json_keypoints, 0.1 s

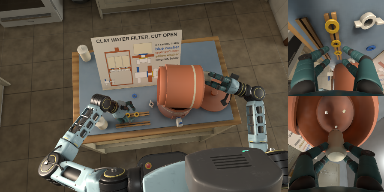R 452 -156 1094, 37 91 20, -56 5 82, 34, tips 19 -25 131, 19 25 131, -19 25 131, -19 -24 131. L 388 195 874, -8 -50 -86, 99 -16 0, 31, tips 19 24 131, 19 -24 131, -19 -24 131, -19 24 131. Base. Camera 116 150 1941, 32 -3 -95, -11 -99 0
{"right": {"points": [407.9, -265.3, 1070.1, 467.6, -157.7, 1071.6, 437.0, -155.1, 1116.5], "thumb": [18.7, -25.1, 130.6], "index": [18.6, 25.5, 130.6], "middle": [-18.6, 24.8, 130.7], "ring": [-18.6, -24.3, 130.8]}, "left": {"points": [396.7, 254.6, 977.1, 412.9, 190.8, 873.6, 362.4, 198.8, 873.4], "thumb": [19.0, 23.6, 131.3], "index": [18.6, -23.8, 131.1], "middle": [-18.6, -23.8, 130.9], "ring": [-18.6, 23.8, 130.9]}, "base": [0.0, 0.0, 0.000]}

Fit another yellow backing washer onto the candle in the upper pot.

{"right": {"points": [410.8, -241.3, 1070.2, 465.6, -133.2, 1079.9, 442.7, -131.4, 1111.2], "thumb": [17.9, -9.4, 126.2], "index": [19.6, -0.5, 120.5], "middle": [-17.6, -0.2, 120.7], "ring": [-17.6, 0.3, 120.8]}, "left": {"points": [397.3, 254.1, 963.6, 412.9, 191.4, 859.4, 362.3, 199.3, 859.6], "thumb": [19.0, 23.5, 131.2], "index": [18.6, -24.1, 131.2], "middle": [-18.6, -24.1, 131.0], "ring": [-18.6, 24.1, 130.9]}, "base": [0.0, -0.1, 0.000]}
